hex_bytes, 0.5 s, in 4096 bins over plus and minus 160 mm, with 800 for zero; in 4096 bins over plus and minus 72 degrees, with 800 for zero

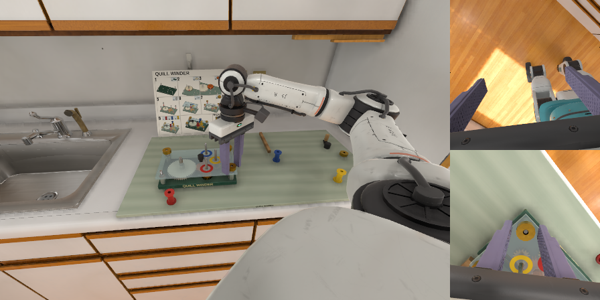R 21 370 442, 0 100 0, -72 0 -70, 42. L -314 206 -83, 0 100 0, 62 0 78, 128. Base. Head -51 35. Camera 450, 0 57 82, 100 0 0

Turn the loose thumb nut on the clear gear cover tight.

80A8037FE7FA7FA7F0FC4800800800800800800000800800800800800
